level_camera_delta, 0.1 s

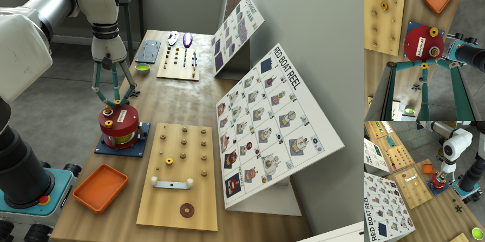R -167 418 524, 0 100 0, -95 0 32, 15, tips 0 -13 199, 12 5 199, -12 9 200. Base. Camera 530, 4 68 73, 100 -6 0

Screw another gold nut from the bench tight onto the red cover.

R501500500500577500486t500504499i489498497m507491497 B500500500
